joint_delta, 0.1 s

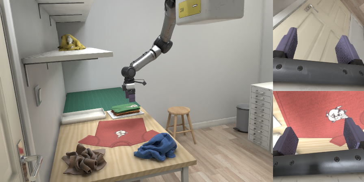R joints -12 49 -23 93 42 -65 19, 293 -437 209, 0 0 -100, 0 100 0, 94. L joints 152 77 -116 114 -64 96 -113, 389 396 881, 27 -21 -94, -42 85 -31, 79. Torso joints 719. Base. Camera 598 973 576, -24 -95 -22, -97 25 -6

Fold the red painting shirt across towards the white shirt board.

L482531503510499441524495
